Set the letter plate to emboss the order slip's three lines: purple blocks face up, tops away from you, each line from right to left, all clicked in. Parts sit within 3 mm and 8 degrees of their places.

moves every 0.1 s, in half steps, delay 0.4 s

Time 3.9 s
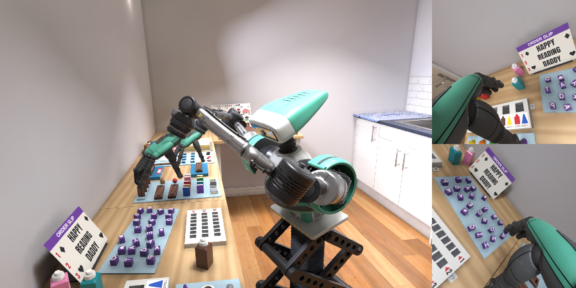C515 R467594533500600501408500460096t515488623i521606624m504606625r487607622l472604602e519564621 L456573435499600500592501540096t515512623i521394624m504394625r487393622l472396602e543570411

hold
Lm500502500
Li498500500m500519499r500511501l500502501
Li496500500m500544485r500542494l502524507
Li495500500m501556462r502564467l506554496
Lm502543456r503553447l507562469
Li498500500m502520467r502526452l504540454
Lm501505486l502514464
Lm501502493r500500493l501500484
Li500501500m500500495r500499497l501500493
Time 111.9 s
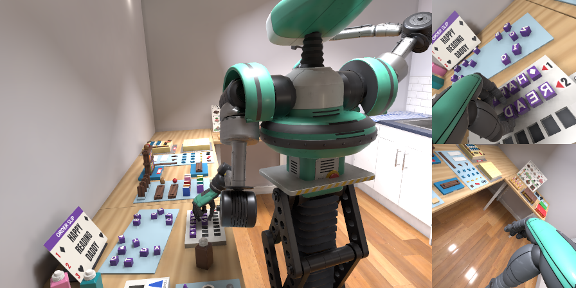C515 R596521572501600500470500595096t515488623i521606624m504606625r487607622l472604602e674477500 L480641498499600501600500509017t515476624i515433624m507455563r490458556l478458551e509589414

L399500546500536500500m500500502r500500502
L390500549500540500500m500500502r500500502l500500502e420484519
L394500548501538501500m500500502e421480518
L407500541501532501500
L432510529501524501500m500501501
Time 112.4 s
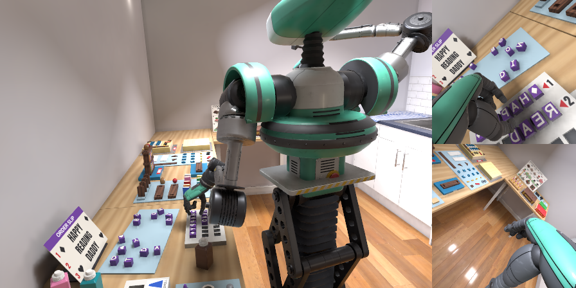C515 R596521572501600500470500595096t515488623i521606624m504606625r487607622l472604602e674477501 L468637503500600501600500494019t515477625i515430625m506456572r490460564l479461557e501588415

L455518520500516500500
L479514510500508500500
hold
hold
hold
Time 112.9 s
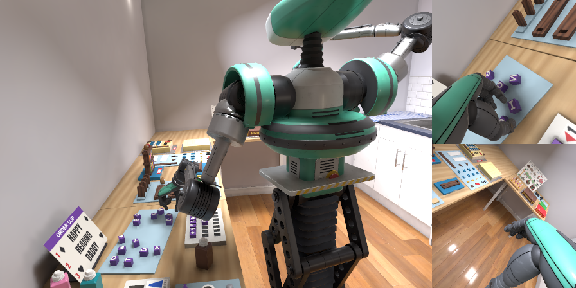C515 R595521572501600500470500595096t515488623i521606624m504606625r487607622l472604602e674477500 L443638515499600500593501463019t515477625i515430625m506456574r490460566l479461559e482584422

hold
L500512500503502500500
L503524500
L503528500500502500500
L500524500
L500514500
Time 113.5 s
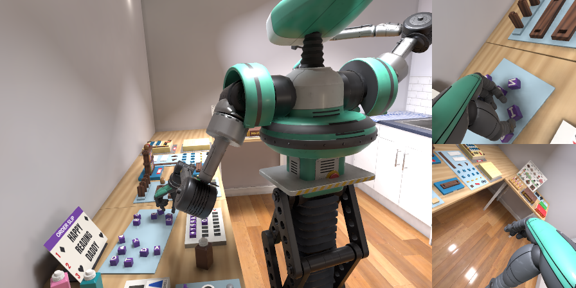C515 R596521572501600500470500595096t515488623i521606624m504606625r487607622l472604602e674477500 L441639516499600500592501461019t515477625i515430625m506457574r490460566l479461559e482583422

hold
hold
Lt500496500i500502500
Lt500494500i500507500
Li500510500
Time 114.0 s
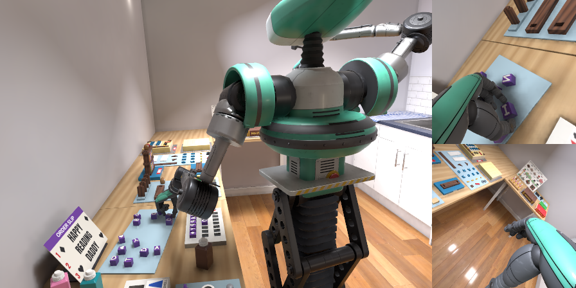C515 R596521572501600500470500595096t515488623i521606624m504606625r487607622l472604602e674477500 L441645516499600501592501460019t515477625i515430625m506457574r490460566l479461559e483584422

Lt500495500i500504500
Lt500499500
Lt501495499i501503499
Lt501491497i501509497m500500497r500500497l500499498
Lt501488497i501512497l501500497
L500496500m500500497l501499497
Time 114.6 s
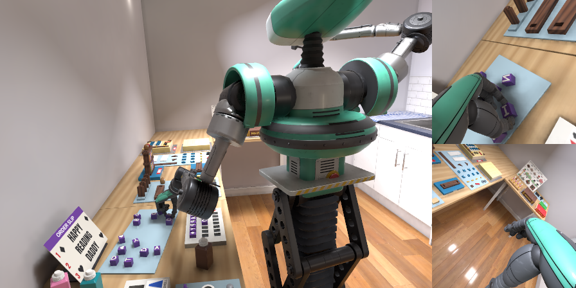C515 R596521572501600500470500595096t515488623i521606624m504606625r487607622l472604602e674477500 L441645516499600501592501460011t515472625i515436626m506457574r490460566l479461559e483584422

L500480500t501489497m500500497r500500497l501499498
L501462499i502511497m500500497l501499498
L510456493500496500500m500500497r500500497l500500498
L524460484500490500500
L545470471500484500500m500500497r499500497l500500498e521502476
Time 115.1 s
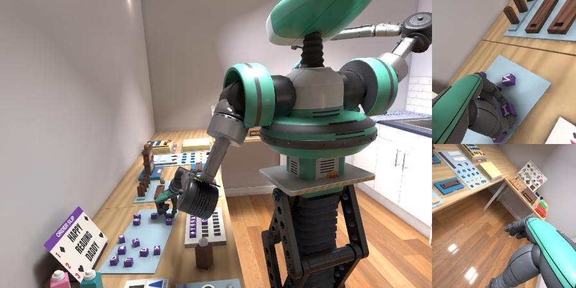C515 R596521572501600500470500595096t515488623i521606624m504606625r487607622l472604602e674477500 L441644516499600501592501460009t515470624i515436625m506457571r490460563l479460556e483584422

L565482460500478500500e534504471
L580492452499474499500
L589498447499470499500m500500497r500499498l500499498
L591500444499468499500
L590500445500468500500
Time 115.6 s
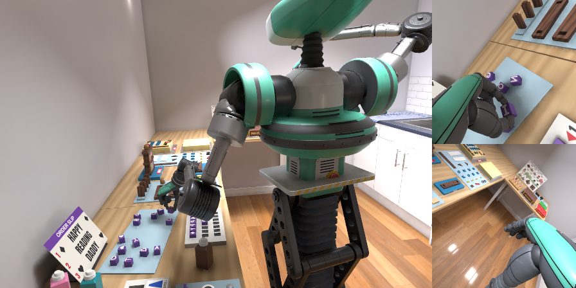C515 R595521572501600500470500595096t515488623i521606624m504606625r487607622l472604602e674477500 L446635512499600501594501466009t515470624i516436625m507457567r490460559l479460554e485584418

L583508450499472501500m500499499r500499499l500499499
L573516457497476500500e549500481
L553524468499482499500
L534524480499488499500m500499500r500498500
L517518489499494499500
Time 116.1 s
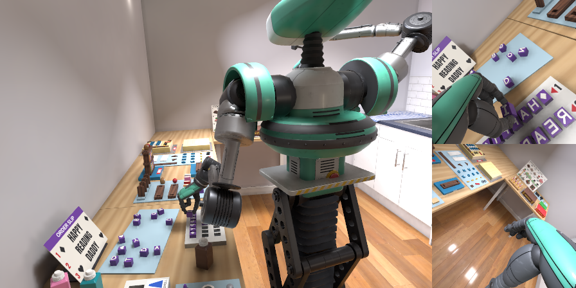C515 R596521572501600500470500595096t515488623i521606624m504606625r487607622l472604602e674477501 L468634499499600501600501492009t515470624i516436625m507457563r490459557l478459551e501586410

hold
hold
hold
L499508501500498500500
L499516501500494500500
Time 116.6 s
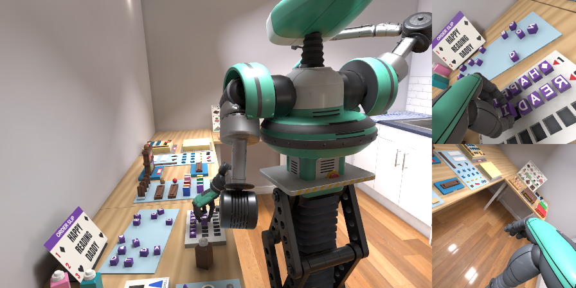C515 R596521572501600500470500595096t515488623i521606624m504606625r487607622l472604602e674477501 L481639491499600500600501506010t515470624i516436625m507455563r490457556l478458551e510585406

L499516501
L500514500
L500512500
L500510500
hold
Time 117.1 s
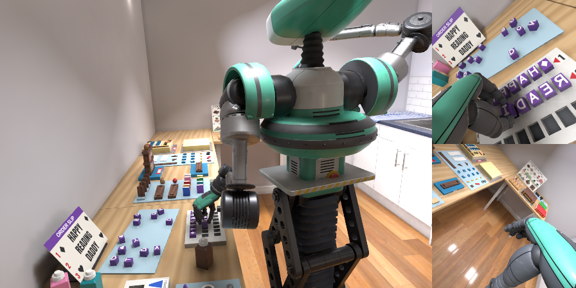C515 R596521572501600500470500595096t515488623i521606624m504606625r487607622l472604602e674477500 L481642491500600500600500509010t515470624i516436625m507455563r490457556l478458551e510586407

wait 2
L500502500t501483495i502517494r500501500
L500506500t502477492i504523491
L500510500i504523491
L501516499t502475491i504524490r499500500
L500520500t503474490i503525489
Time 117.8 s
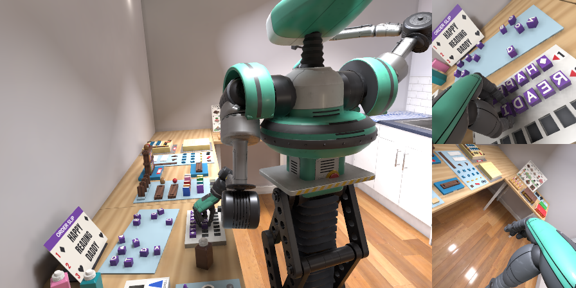C515 R596521572501600500470500595096t515488623i521606624m504606625r487607622l472604602e674477500 L480644491500600500600500509010t515470624i516436625m507455563r490457556l478458551e511586408

L499524499500500500500t503473490i504526490
L500526497
L499524501t502478493i500520492
L500514503t499493498i498508497
L500502503t499500500i499500500
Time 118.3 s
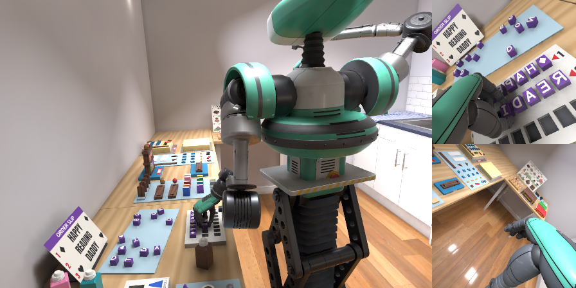C515 R596521572501600500470500595096t515488623i521606624m504606625r487607622l472604602e674477501 L481645491499600501600501509009t514470624i516437625m507455563r490457556l478458551e511586408

L499496501i500501500
L500490500
L500490500e492498500
hold
Lt500497499
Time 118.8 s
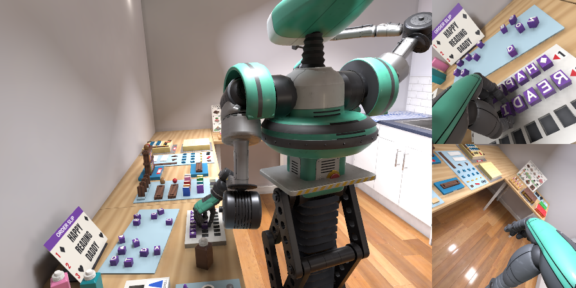C515 R596521572501600500470500595096t515488623i521606624m504606625r487607622l472604602e674477501 L480645491499600501600501510011t515472624i518436625m507455563r490457556l478458551e511586407

Lt500496499i501503499
Lt500499499i501500499
L500496500t500502499i501497499
L500490500t500503499
L500480500i500497500
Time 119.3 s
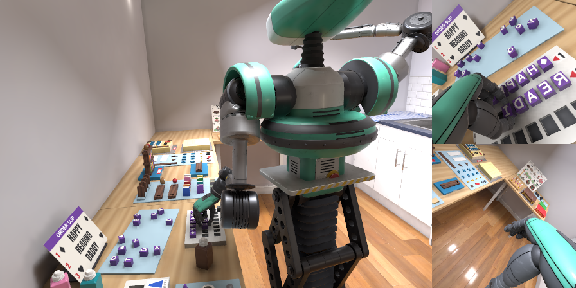C515 R596521572501600500470500595096t515488623i521606624m504606625r487607622l472604602e674477500 L480643491499600501600501509012t515472624i517436626m507455563r490457556l478458551e510586407

L499472501t500503501i499498501m500501503r500500502l500501502
L489472509500496500500i498498501m500501506r501503504l500501503
L473478519500492500500i497498501r500502506l501502506
L452488534500484500500m500500506r500501503l501501504
L434496547500478500500m500500506r500500502l500500503
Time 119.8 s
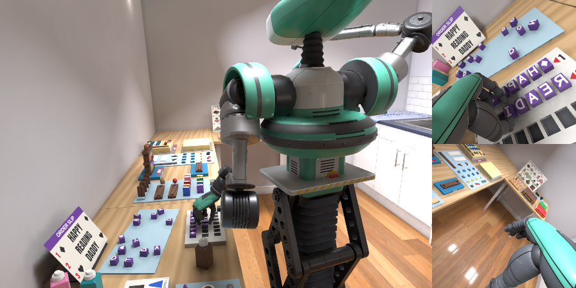C515 R596521572501600500470500595096t515488623i521606624m504606625r487607622l472604602e674477501 L480641491499600501600501509016t515474623i519433625m507455563r490457556l478458551e510586407

L417500559500474500500r500500502l500500502e470528591
L409500565500472500500e452520601
L406498567500470500500r500500502e453512608
L405498569500468500500r500500502l500500501e460502612
L406498567500468500500r500500502e460492615
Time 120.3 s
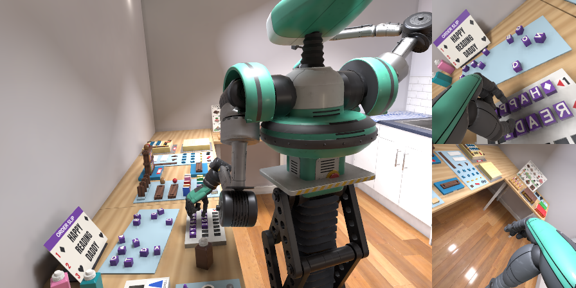C515 R596521572501600500470500595096t515488623i521606624m504606625r487607622l472604602e674477500 L469637499499600501598501522019t514476624i515430626m507456572r490460562l478460557e507591422

L407498566500470500500r500500502
L416498560501474501500
L427500552500476503500l501501501
L447510537500482503500
L465518524500488500500
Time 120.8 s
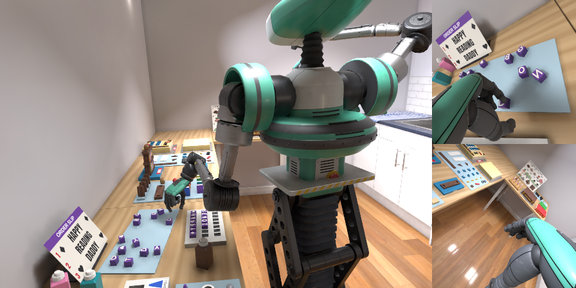C515 R596521572501600500470500595096t515488623i521606624m504606625r487607622l472604602e674477500 L447637515500600500589500546019t514476624i515430626m507456574r490460565l478460558e498592445

L483516511
hold
hold
hold
L500510497501500501500
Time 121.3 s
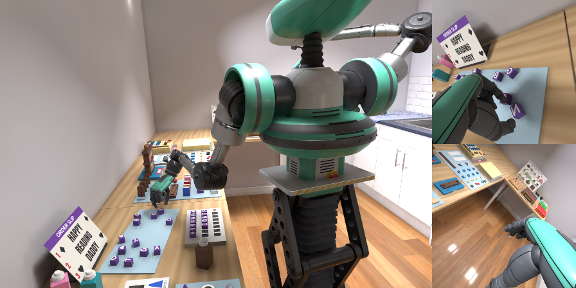C515 R595521572501600500470500595096t515488623i521606624m504606625r487607622l472604602e674477500 L430639527500600500578500562019t514476624i515430626m507456574r490460566l479461559e490585467

L499522499501498501500
L499526499
L500522500t501497500i500505499
L500514500t501495500i500507499
hold
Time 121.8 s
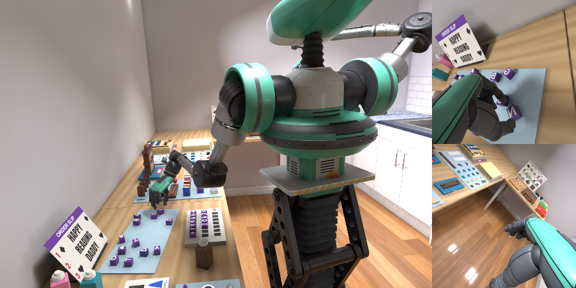C515 R596521572501600500470500595096t515488623i521606624m504606625r487607622l472604602e674477500 L430641527499600501578500563019t514476624i515430626m507456574r490460566l479461559e490584468

Lt500496500i500504500
Lt500499500i500499500
Lt500496499i500504499r500500499
Lt501492498i501508498m500500497r500500497l500500498
Lt501489497i502511497l501500497
